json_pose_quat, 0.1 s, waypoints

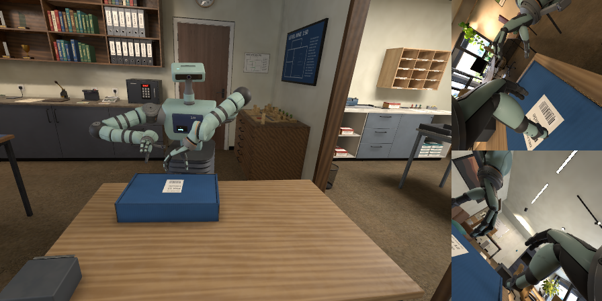R 521 -125 185, 82 11 -56, 55 13 83, 70, tips 13 -2 104, 18 81 105, 3 80 105. L 559 26 148, 12 -1 -99, -10 99 -2, 70, tips 13 2 105, 18 -80 106, 3 -81 106. Base. Camera 1423 233 566, -94 0 -35, -1 100 5
{"right": {"position": [0.521, -0.125, 0.185], "rotation": [0.317, 0.561, 0.683, 0.344], "gripper": 0.070, "thumb": [0.013, -0.002, 0.104], "index": [0.018, 0.081, 0.105], "middle": [0.003, 0.080, 0.105]}, "left": {"position": [0.559, 0.026, 0.148], "rotation": [0.061, -0.053, 0.997, -0.009], "gripper": 0.070, "thumb": [0.013, 0.002, 0.105], "index": [0.018, -0.080, 0.106], "middle": [0.003, -0.081, 0.106]}, "base": [0.000, 0.000, 0.000]}

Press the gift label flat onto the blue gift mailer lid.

{"right": {"position": [0.521, -0.125, 0.184], "gripper": 0.071, "thumb": [0.012, -0.003, 0.104]}, "left": {"position": [0.560, 0.035, 0.158], "rotation": [0.049, -0.044, 0.998, 0.005], "middle": [0.004, -0.081, 0.105]}, "base": [-0.001, 0.000, -0.001]}
